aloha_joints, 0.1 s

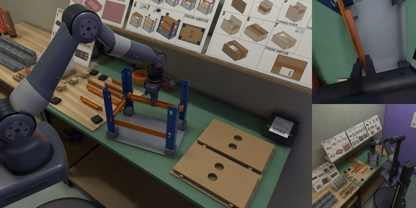R joints -3 52 68 1 60 56, 601 35 124, -1 1 -100, -80 -60 0, 12. Torso joints 541. Base. Camera 120 -721 817, 43 66 -62, 85 -53 2
[-0.061, 0.906, 1.195, 0.009, 1.046, 0.980, 0.11, 0.541, 0.000, 0.000, 0.000]

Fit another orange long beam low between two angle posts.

[-0.064, 0.912, 1.179, 0.009, 1.057, 0.988, 0.00, 0.541, 0.000, 0.000, 0.000]
